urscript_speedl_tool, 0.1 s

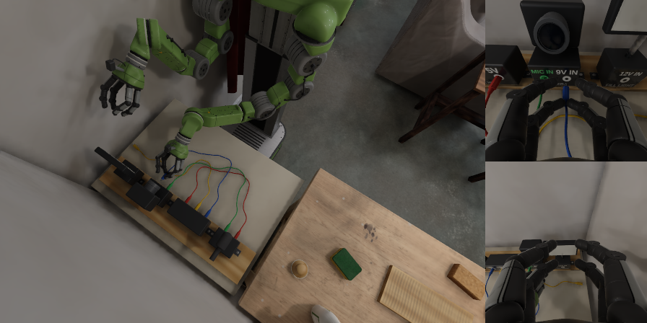R -381 663 426, -49 50 -71, -83 0 56, 27, tips 18 -21 146, 18 21 146, -18 21 147, -18 -21 147. L -283 944 303, -49 51 -71, -82 0 57, 26, tips 18 21 146, 18 -21 146, -18 -8 144, -18 9 144. Base. Camera 1007, 4 93 35, 100 -4 0

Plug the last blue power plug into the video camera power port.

speedl(in_tool([0.000, 0.000, 0.000, 0.00, 0.00, 0.00]), a=5) # right
rq_move(202) # right
set_thumb([0.000, 0.000, 0.000]) # right
set_index([0.000, 0.000, 0.000]) # right
set_middle([0.000, 0.000, 0.000]) # right
set_ring([0.000, 0.000, 0.000]) # right
speedl(in_tool([0.000, 0.000, 0.000, 0.00, 0.00, 0.00]), a=5) # left
rq_move(202) # left
set_thumb([0.000, 0.000, 0.000]) # left
set_index([0.000, 0.000, 0.000]) # left
set_middle([0.000, 0.000, 0.000]) # left
set_ring([0.000, 0.000, 0.000]) # left
set_base([0.000, 0.000, 0.00])
